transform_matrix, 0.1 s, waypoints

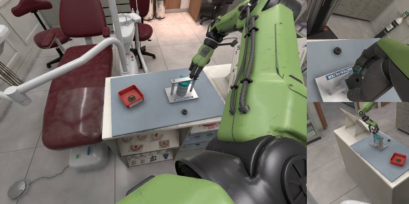R 439 -489 154, 8 2 -100, -32 95 0, 35, tips 15 22 125, 24 72 125, 6 71 125, -10 40 66. Base. Camera 113 -38 624, 50 -30 -81, -52 -86 0
matrix: -0.945 -0.317 0.080 0.439 -0.316 0.949 0.023 -0.489 -0.083 -0.003 -0.997 0.154; gripper: 0.035; thumb: 0.015 0.022 0.125; index: 0.024 0.072 0.125; middle: 0.006 0.071 0.125; ring: -0.010 0.040 0.066
base: 0.000 0.000 0.000

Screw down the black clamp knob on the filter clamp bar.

matrix: -0.950 -0.304 0.072 0.439 -0.304 0.953 0.019 -0.489 -0.075 -0.004 -0.997 0.155; gripper: 0.030; thumb: 0.015 0.027 0.125; index: 0.024 0.068 0.125; middle: 0.006 0.068 0.126; ring: -0.010 0.040 0.065
